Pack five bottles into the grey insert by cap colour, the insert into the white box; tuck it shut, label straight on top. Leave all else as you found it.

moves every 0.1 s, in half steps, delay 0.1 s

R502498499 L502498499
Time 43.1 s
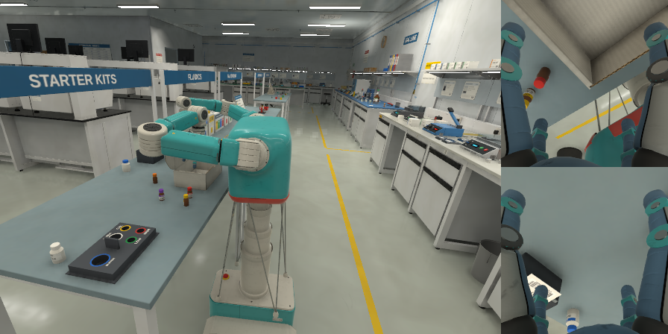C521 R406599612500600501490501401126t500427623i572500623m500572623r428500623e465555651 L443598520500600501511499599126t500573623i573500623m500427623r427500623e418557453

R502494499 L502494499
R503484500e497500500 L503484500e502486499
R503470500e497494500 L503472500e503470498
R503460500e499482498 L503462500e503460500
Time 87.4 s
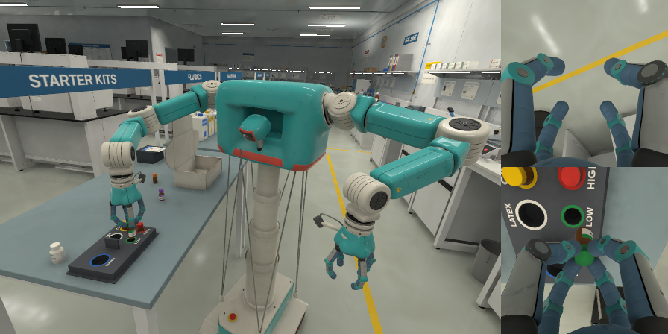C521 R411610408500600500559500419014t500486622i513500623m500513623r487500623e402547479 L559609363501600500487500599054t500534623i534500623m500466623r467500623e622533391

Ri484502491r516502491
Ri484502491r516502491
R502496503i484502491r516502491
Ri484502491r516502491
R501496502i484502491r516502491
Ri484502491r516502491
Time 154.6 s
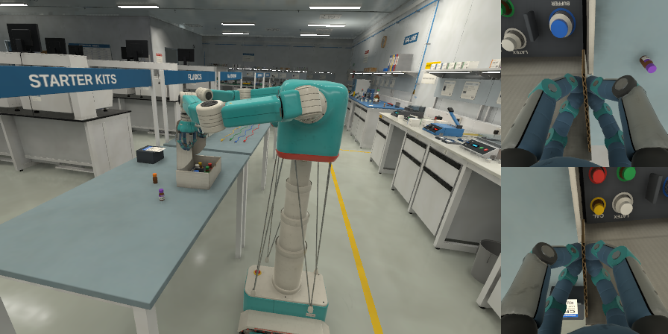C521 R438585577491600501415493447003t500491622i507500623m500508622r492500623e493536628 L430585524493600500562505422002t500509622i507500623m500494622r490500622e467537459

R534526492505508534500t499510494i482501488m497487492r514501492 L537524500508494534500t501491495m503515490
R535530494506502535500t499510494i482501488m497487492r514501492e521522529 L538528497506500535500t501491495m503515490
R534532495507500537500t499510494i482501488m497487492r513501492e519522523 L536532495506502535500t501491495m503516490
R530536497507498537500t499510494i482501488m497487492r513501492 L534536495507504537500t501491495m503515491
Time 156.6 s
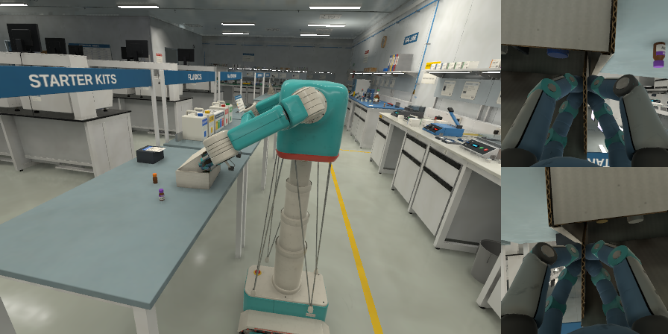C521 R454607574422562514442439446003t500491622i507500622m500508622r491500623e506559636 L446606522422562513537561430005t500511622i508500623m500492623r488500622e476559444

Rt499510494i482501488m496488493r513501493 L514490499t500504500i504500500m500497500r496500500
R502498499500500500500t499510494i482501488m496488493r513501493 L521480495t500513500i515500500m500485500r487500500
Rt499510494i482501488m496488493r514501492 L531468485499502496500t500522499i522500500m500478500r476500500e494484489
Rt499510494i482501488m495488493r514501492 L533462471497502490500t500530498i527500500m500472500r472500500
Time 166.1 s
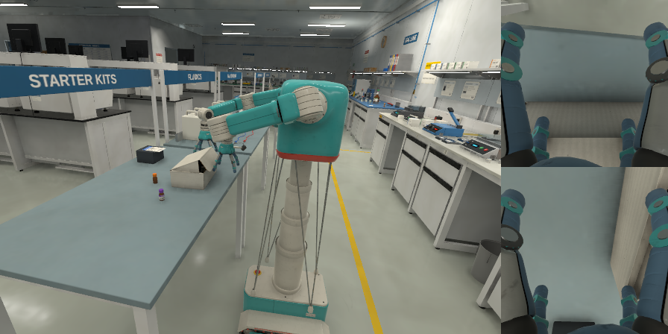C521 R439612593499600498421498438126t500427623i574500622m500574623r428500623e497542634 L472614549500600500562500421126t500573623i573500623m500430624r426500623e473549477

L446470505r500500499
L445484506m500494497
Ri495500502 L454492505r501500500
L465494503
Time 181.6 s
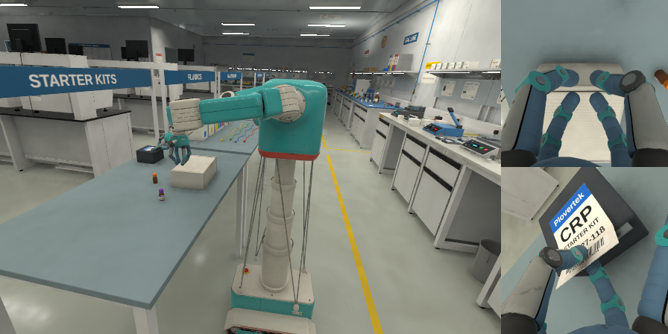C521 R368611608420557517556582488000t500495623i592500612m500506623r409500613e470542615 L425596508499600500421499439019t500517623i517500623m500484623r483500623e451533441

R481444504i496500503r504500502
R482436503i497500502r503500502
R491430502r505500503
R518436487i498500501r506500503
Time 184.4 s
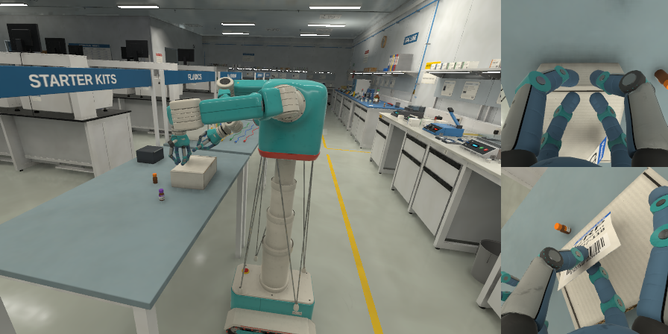C521 R437591549419557511557582492000t500496622i576500622m500505623r424500622e466523604 L425596508499600500421499439019t500517623i517500623m500484623r483500623e451533441

R489526496500502500500 L501502524
R500526497 L500504547
R512524499 L499506566
R518524497 L500510580
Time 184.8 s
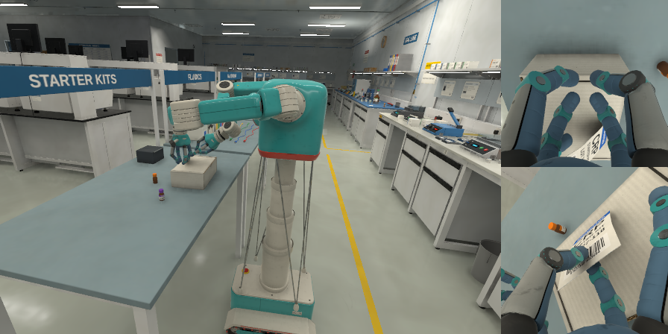C521 R436597548419557512557582492000t500496622i576500622m500505623r424500622e466527602 L425598516500600500421500439019t500517623i517500623m500484623r483500623e450534446

R520524497 L499512590500502500500
R520526497 L499512596
R518524497 L499510593
R513522498 L501514582
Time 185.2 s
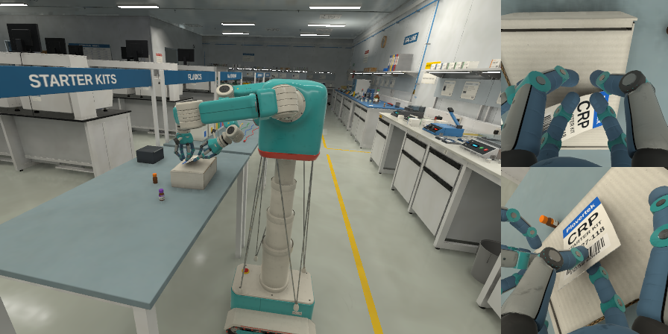C521 R440603547419557512557582492000t500496622i576500622m500505623r424500622e467532600 L424601535500600500420500440019t500517623i517500623m500484623r483500623e449537465

R510518500 L503516565
R507510500 L507524547
L511530534
L508530521
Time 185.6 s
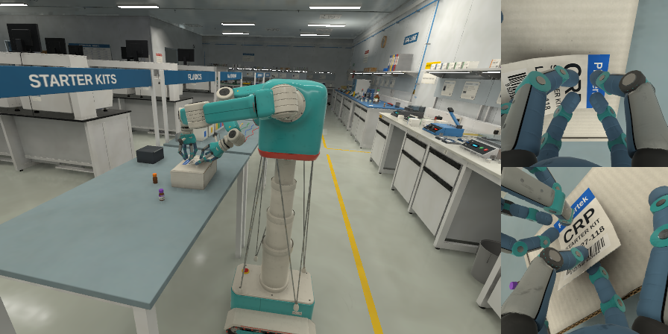C521 R441606547419557512557582492000t500496622i576500622m500505623r424500622e467536599 L425606548500600500420500440019t500517623i517500623m500484623r483500623e452540481

L507524512
L506520505
L504516502
Lm500498501
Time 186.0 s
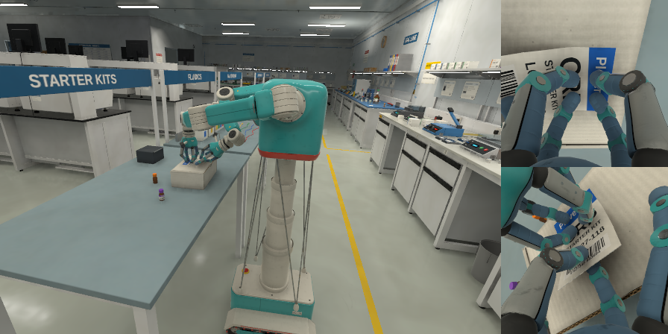C521 R441606547419557512557582492000t500496622i576500622m500505623r424500622e467536599 L425610551499600500420499440018t500516623i516500622m500485623r484500623e454543485

R502498499
Lr499500501
Lt500501500i502500501m500497501
Rt500506497i499500500m500491495 Lt500502501i502500502
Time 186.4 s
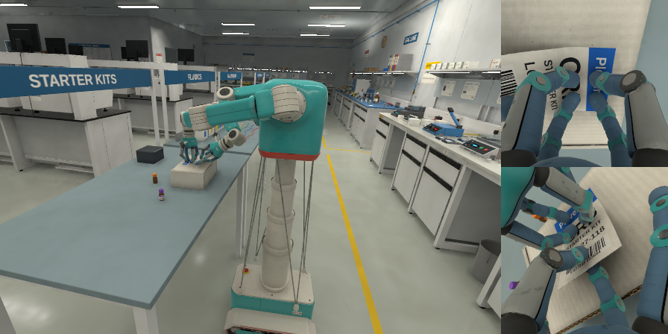C521 R441606547419557512557582492000t500496622i576500622m500505623r424500622e467536599 L425610551499600500420499440018t500516623i516500622m500485622r484500622e454543486

Rt500502499i499500500m500497499 L504514499
Rt500499500i501500500m500501500 Lm500497502r498500502
Rt500498500i501500500m500502500 Li503500502m500496502
Rt500497500m500503500 Lr497500502
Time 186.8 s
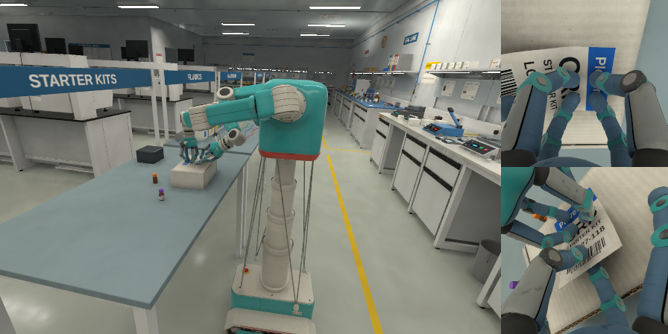C521 R441606547419557512557582492000t500495623i576500621m500506623r424500622e467536599 L425610551499600500420499440018t500516623i515500623m500484622r485500623e454543486

Rt500495500m500504500 Li504500502
Rt500492500i510500495m500508499r490500494 Lt500503502
Ri513500492m500508499r485500491 Lm500495502
Ri515500490m500507499r485500490 Lr496500502
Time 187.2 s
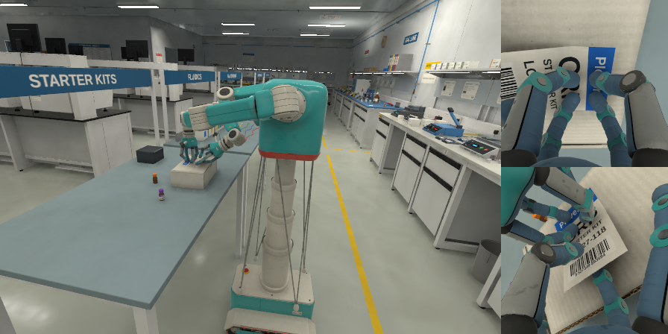C521 R441606547419557512557582492011t500488623i581500619m500513623r420500620e467536599 L425610551499600500420499440018t500516623i515500623m500484623r485500623e454543486

Rr489500492 Li505500502
Ri508500494r493500494
R507496500m500500499r495500496 Lt500504501r495500502
R509494498m500499499
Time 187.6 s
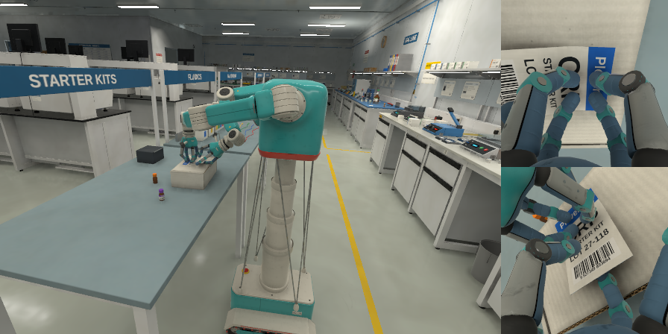C521 R441606547419557512557582492019t500486623i594500610m500519623r406500610e467536599 L425610551499600500420499440018t500516623i515500623m500484623r485500623e454543486

R510494500500500500500i501500499m500498499 Lt500504502i506500503m500495503
R512494499m500497499 Lt500504502m500494503r494500503
Rm500496499
Rm500496498
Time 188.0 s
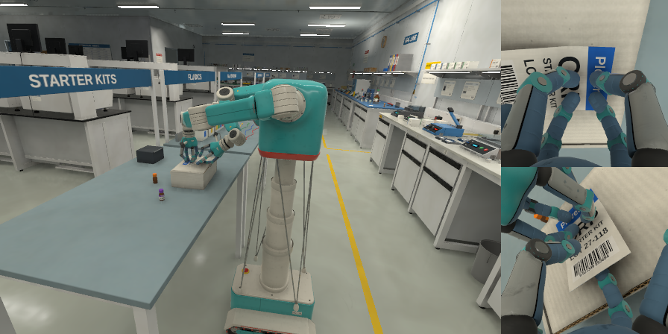C521 R442606547418557512556582492019t500486623i596500609m500518624r404500609e467536599 L425610551499600500420499440018t500516623i516500623m500484623r485500623e454543486

Rm500496498 Lt500504502i507500502r493500502
R504496499m500496498
Lt500505502
Rm500496499 Lm500493503
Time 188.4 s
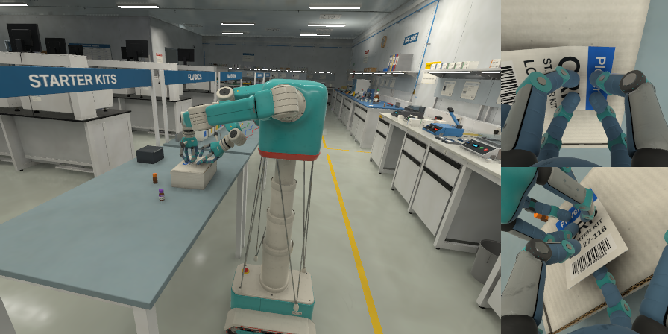C521 R442606547419557512556582492016t500486623i596500609m500516623r404500609e467536598 L425610551499600500420499440018t500516623i516500623m500484623r483500623e454543486

Lr494500503
Rm500499500 Li507500503
Rm500501500 Lm500492503
Rm500502501
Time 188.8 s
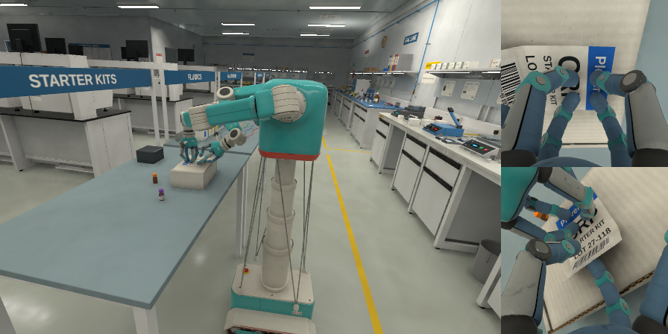C521 R443605547419557512556582492014t500486623i596500609m500513622r404500609e467536598 L425610551499600500420499440019t500517623i517500623m500484623r483500623e454543486

R498500501
hold
R498500501
Lm500492503
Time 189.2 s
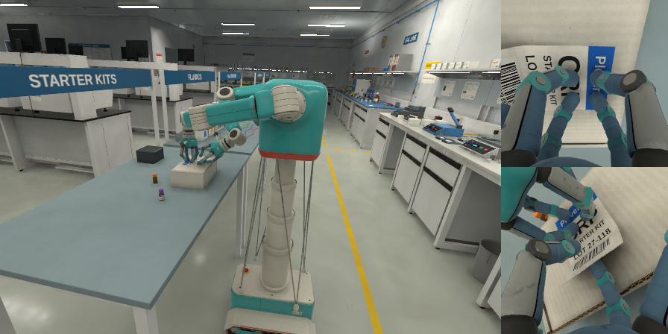C521 R443606547419557512556582492015t500486623i596500609m500515623r404500609e467536598 L425610551499600500420499440019t500517623i517500623m500484623r483500623e454543486

hold
hold
R510494500
R522492499 Lm500491503
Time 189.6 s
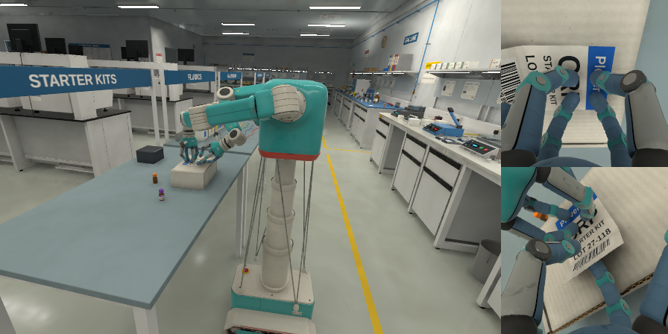C521 R443606547419557512556582492015t500486623i596500609m500515623r404500609e467536598 L425610551499600500420499440019t500517623i517500623m500484623r483500623e454543486

R535490497
R542488499 Lm500491502
R538484514500500497500 L506506498e500498497
R527480537501500494500 L509498498e498492494
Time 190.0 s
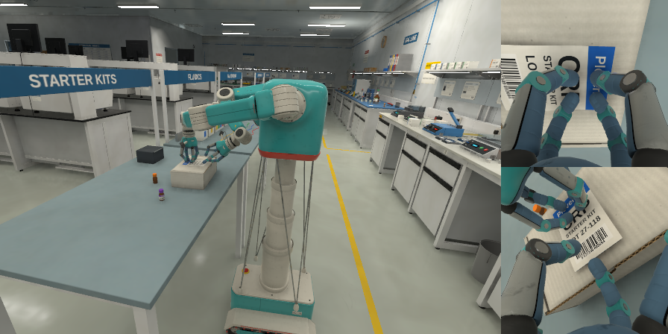C521 R450604547419557512557582492015t500486623i596500609m500515623r404500609e467536597 L425610551499600500420499440021t500517623i517500623m500482623r483500623e454543486

R514476566498500491500 L524492495m500494502
R509474586497500490500 L541488492t500499499m500497501r496500501
R507474594499500488500 L544494492t500497498i499500499m500504499r501500499
R509474596499500488500 L535504494t500496499i495500498m500507498r504500498
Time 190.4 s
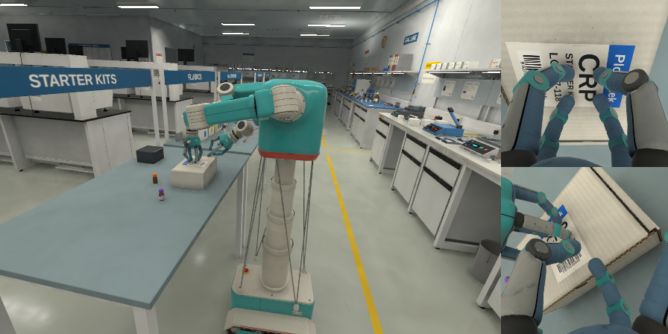C521 R453599562423563511562578491015t500486623i596500609m500515623r404500609e467530610 L431608550500600500420500440030t500520624i522500626m500476625r478500625e453541483

R506474595498502487500 L520512497r505500498
R506472595498502487500e543438602 L507514500t500499500m500504499
R507474597499500488500e554432600 L503512500i498500499
R506476592499500488500e565438594 L503510498m500502500r502500500
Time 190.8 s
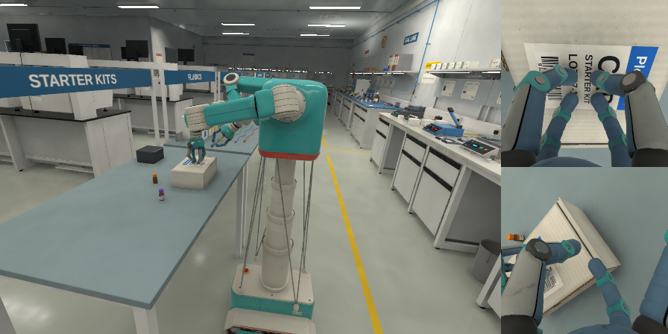C521 R455594583429570510569571490015t500486623i596500609m500515623r404500609e474518633 L434610550499600500420499440021t500517623i518500623m500482623r482500623e453542481

R504476586499500488500 L503500498i498500500
R503478575497500490500 L506492498
R503484555e552456544 L524486495r501500500
R504488532499502496500e526462515 L541484492i501500500
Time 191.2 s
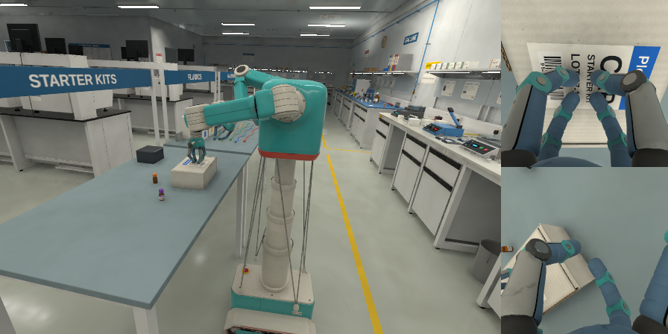C521 R455590601435576509575566489015t500486623i596500609m500515623r404500609e489506652 L435609550500600500420500440020t500517623i516500623m500484623r484500623e452542480

R502492513e508474501 L543496491i501500500m500499500r499500500
R501496504 L535508494
L519514499
L507514500
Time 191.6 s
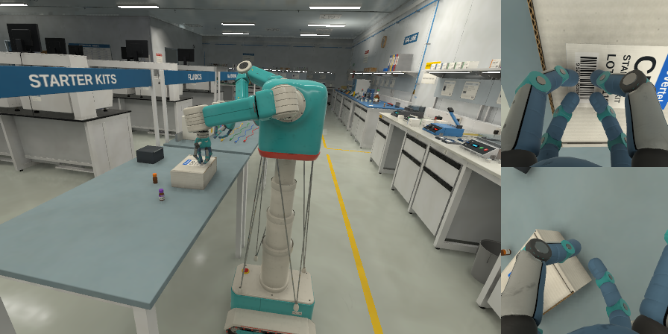C521 R456589604436577509576564489015t500486623i596500609m500515623r404500609e493500653 L443609548500600500420500440020t500517623i517500623m500483623r483500623e452543477

L503510500
hold
hold
Rt500495501m500504500 L503498500t500505500i504500500m500495500r495500500
Rt500487501m500513500 L503484498t500515500i515500500m500485500r485500500
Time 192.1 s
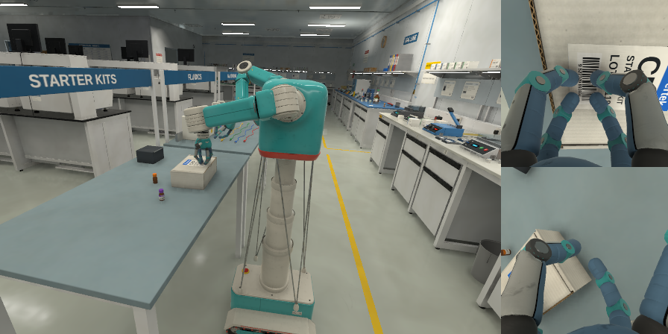C521 R456589603436576510576564489015t500486623i596500609m500515623r404500609e493500653 L443610548499600500420499440020t500517623i517500623m500483623r483500623e452543478

Rt500484500m500516500 L499456486t500518500i516500500m500483500r482500500
Rm500513500 L498438467t500510500i511500500m500489500r489500500
L496444438t500502500
L494460415i501500500m500499500
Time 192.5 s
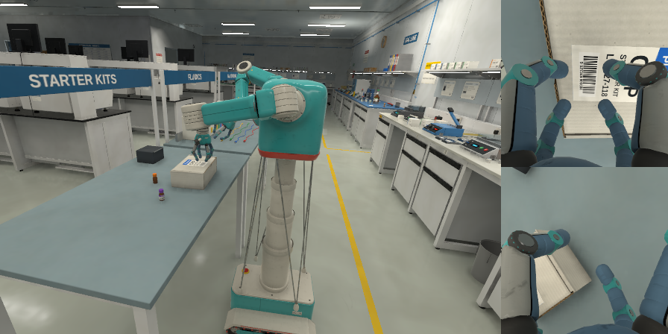C521 R456589604436577510576564489044t500471623i596500609m500528623r404500609e493500653 L443603545499600500420499440051t500533623i531500623m500469623r468500623e450539473

Rt500499500 L493470403e493476403
L495472399e499472401
L495472402
L494472405
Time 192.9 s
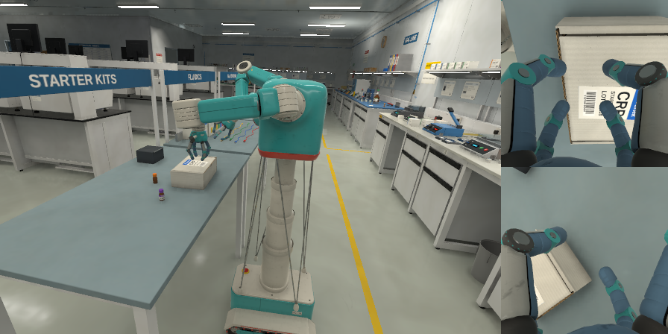C521 R455589603436577510576564489049t500469623i596500609m500531623r404500609e493500653 L441595525499600500420499440050t500532623i532500623m500468623r468500623e449534453

L495472409
L496476421
L498484444
L498488467
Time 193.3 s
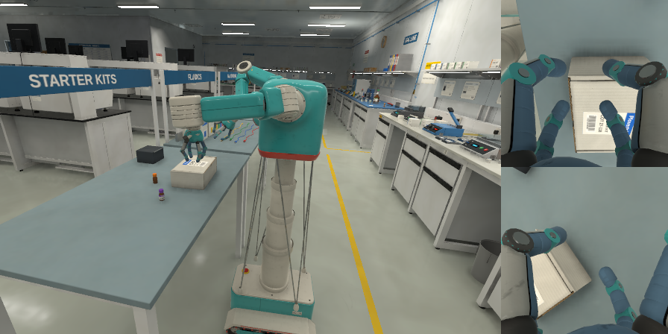C521 R456589603436577510576564489050t500469623i596500609m500531623r404500609e493500653 L440590505499600500420499440050t500532623i532500623m500468623r468500623e453529434

L499494486
hold
L503498500
hold
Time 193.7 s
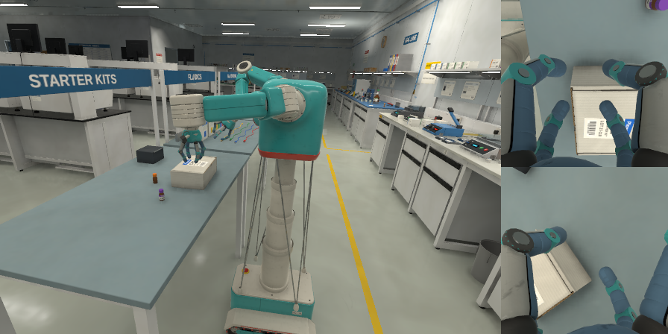C521 R456589604436577510576564489050t500469623i596500609m500531623r404500609e493500653 L440589501499600500420499440050t500532623i532500623m500468623r468500623e454528430

hold
hold
hold
hold
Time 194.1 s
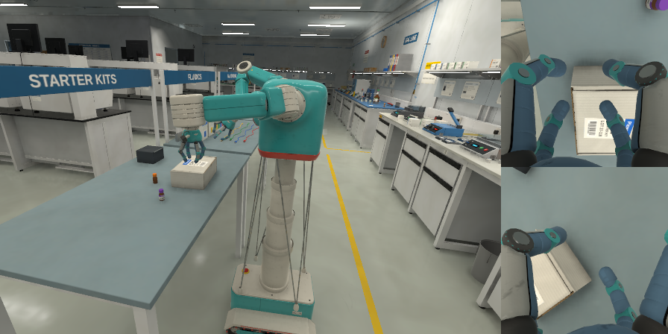C521 R456589604436577510576564489050t500469623i596500609m500531623r404500609e493500653 L440589501499600500420499440050t500532623i532500623m500468623r468500623e454528430

hold
hold
hold
hold
